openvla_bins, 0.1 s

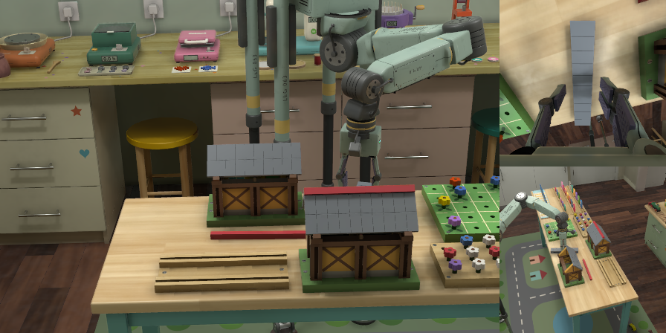R 248 50 1738, 2 91 41, -95 -10 28, 58. Base. Camera 831, -3 -91 -41

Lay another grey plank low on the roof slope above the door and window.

129 132 130 128 128 128 123 128 128 128
